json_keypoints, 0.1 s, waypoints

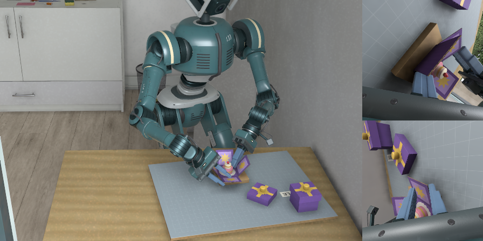R 610 -256 54, 32 69 -65, -4 -67 -74, 25. L 534 -166 43, 26 -66 -71, 26 -66 71, 0. Base. Camera 1807 -1120 1054, -77 44 -47, 48 87 2
{"right": {"points": [571.7, -339.5, 131.9, 610.5, -241.3, 70.6, 608.7, -271.6, 37.4]}, "left": {"points": [502.6, -86.6, 127.7, 536.3, -172.3, 50.2, 531.2, -159.2, 36.0]}, "base": [0.0, 0.0, 0.000]}

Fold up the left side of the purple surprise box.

{"right": {"points": [573.6, -338.9, 135.4, 608.3, -239.0, 74.1, 610.6, -270.9, 40.8]}, "left": {"points": [502.3, -88.5, 121.5, 536.3, -172.3, 42.0, 530.9, -158.8, 28.0]}, "base": [-0.3, 0.1, 0.000]}
